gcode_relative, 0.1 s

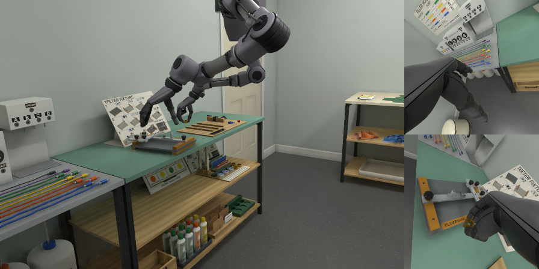R 332 -293 132, -1 -1 -100, 95 32 -1, 17, tips 14 31 124, 22 63 125, 5 62 125, -12 42 56, -28 40 52. L 320 390 278, 0 0 -100, -100 0 0, 96, tips 15 12 123, 26 -105 124, 5 -106 125, -16 -106 122, -40 -102 103. Base. Camera 45 1555 541, 10 -96 -26, -99 -9 -4

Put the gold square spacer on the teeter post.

T1 G91 G1 X12.4 Y15.8 Z-0.3 A0.0 B-0.2 C7.3 S1.8
